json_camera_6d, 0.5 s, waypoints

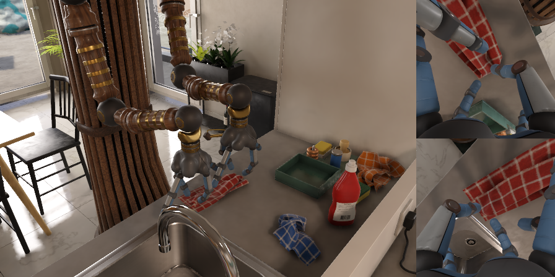R -48 188 1184, 3 88 48, 79 27 -55, 36, tips 0 -27 179, 146 0 158, 0 28 179, -145 0 159. L 108 109 1289, 3 87 49, -79 -28 54, 37, tips 0 28 179, 144 0 159, 0 -28 179, -146 0 157. Base. Camera 1686, -3 -88 -48
{"right": {"position": [-0.048, 0.188, 1.184], "rotation": [0.609, -0.398, 0.685, 0.792, 0.271, -0.547], "gripper": 0.036, "thumb": [0.000, -0.027, 0.179], "index": [0.146, 0.000, 0.158], "middle": [0.000, 0.028, 0.179], "ring": [-0.145, 0.000, 0.159]}, "left": {"position": [0.108, 0.109, 1.289], "rotation": [-0.611, 0.398, -0.684, -0.791, -0.279, 0.544], "gripper": 0.037, "thumb": [0.000, 0.028, 0.179], "index": [0.144, 0.000, 0.159], "middle": [0.000, -0.028, 0.179], "ring": [-0.146, 0.000, 0.157]}, "base": [0.000, 0.000, 0.000]}

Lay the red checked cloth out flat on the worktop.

{"right": {"position": [-0.047, 0.205, 1.194], "rotation": [0.609, -0.398, 0.686, 0.792, 0.268, -0.548], "gripper": 0.035, "thumb": [0.000, -0.027, 0.179], "index": [0.146, 0.000, 0.157], "middle": [0.000, 0.028, 0.179], "ring": [-0.147, 0.000, 0.157]}, "left": {"position": [0.110, 0.137, 1.305], "rotation": [-0.610, 0.397, -0.686, -0.792, -0.278, 0.544], "gripper": 0.036, "thumb": [0.000, 0.028, 0.179], "index": [0.146, 0.000, 0.158], "middle": [0.000, -0.028, 0.178], "ring": [-0.147, 0.000, 0.158]}, "base": [0.000, 0.000, 0.000]}
